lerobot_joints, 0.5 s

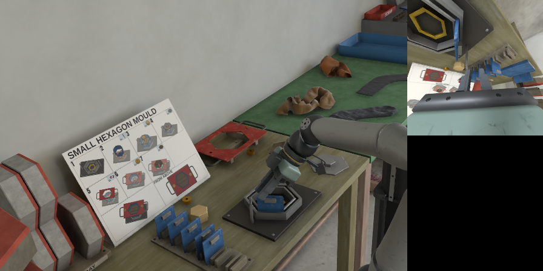R joints 98 -21 -16 126 37 63 -83, 17 -334 929, 47 -46 -75, 70 71 -1, 20. Torso joints 238. Base. Camera 844 287 1660, -63 -62 -46, -65 75 -11
{"j1.pos": 97.6, "j2.pos": -20.9, "j3.pos": -15.8, "j4.pos": 125.7, "j5.pos": 36.8, "j6.pos": 62.8, "j7.pos": -82.8, "grip.pos": 18, "t1.pos": 238.2, "forward.pos": 0.0, "left.pos": 0.0, "turn_left.pos": 0.0}

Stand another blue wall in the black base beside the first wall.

{"j1.pos": 89.1, "j2.pos": -13.8, "j3.pos": -15.4, "j4.pos": 118.9, "j5.pos": 38.3, "j6.pos": 71.3, "j7.pos": -92.6, "grip.pos": 18, "t1.pos": 238.2, "forward.pos": -0.1, "left.pos": 0.0, "turn_left.pos": 0.0}
